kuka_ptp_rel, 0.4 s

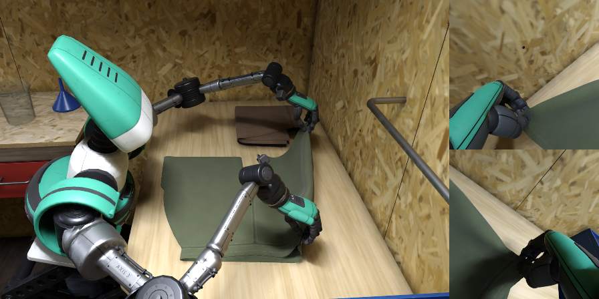R joints 101 50 -66 109 -125 88 -122, 617 -172 82, 6 -1 -100, 99 -8 7, 0, tips 17 46 121, 21 61 125, 4 59 125, -12 54 122, -27 57 109. L joints 114 46 -73 79 70 -75 28, 712 240 143, 7 0 -100, -99 8 -7, 0, tips 15 -46 121, 19 -60 126, 4 -57 125, -12 -53 122, -28 -55 109. Torso joints 106. Base. Camera 412 -841 773, 2 84 -54, 100 -4 -2

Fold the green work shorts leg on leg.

R: PTP_REL {A1 1.21, A2 1.77, A3 1.65, A4 4.07, A5 1.47, A6 2.27, A7 1.55}
R: SET_index({index_x -0.1, index_y -1.0, index_z -0.6})
L: PTP_REL {A1 2.07, A2 5.29, A3 2.65, A4 9.55, A5 0.68, A6 -4.74, A7 3.82}
L: SET_index({index_x -0.3, index_y 1.7, index_z -0.4})
L: SET_ring({ring_x 0.0, ring_y 0.9, ring_z 0.0})
